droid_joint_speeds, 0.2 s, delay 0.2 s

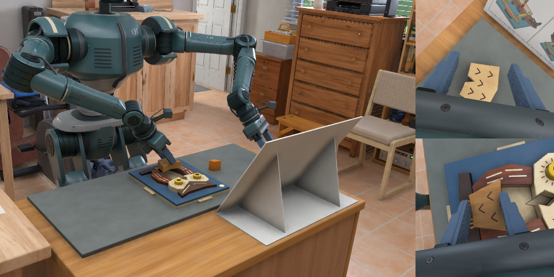R joints 89 34 -114 106 -80 31 -28, 411 4 78, 0 62 -78, 100 0 0, 39. L joints 91 53 -117 103 -140 65 100, 553 336 80, 56 32 -77, 49 -87 0, 66. Torso joints 421. Base. Camera 1456 -781 633, -69 63 -35, 65 76 7

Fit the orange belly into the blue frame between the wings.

[-0.03, -0.01, 0.00, -0.03, 0.01, 0.00, -0.03, 0.74, 0.00, 0.00, 0.00, 0.00, 0.00, 0.00, 0.00, 0.40, 0.000, 0.000, 0.000, 0.00]
